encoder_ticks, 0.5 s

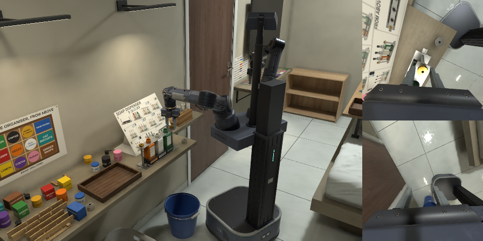R joints 34 15 8 95 -22 63 70, 401 -439 197, 0 0 -100, -100 -4 0, 55. L joints -48 -50 -70 117 -66 84 -57, 193 498 150, -1 0 -100, -76 -64 1, 37. Torso joints 580. Base. Camera -1305 1409 982, 76 -50 -41, -56 -83 -2
2432,2220,2141,3123,1794,2767,2849,55,1502,1481,1248,3378,1295,3001,1395,37,580,0,0,2048

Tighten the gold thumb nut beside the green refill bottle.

2432,2221,2141,3124,1794,2765,2849,55,1553,1597,1195,3378,1377,2884,2033,37,580,0,0,2048
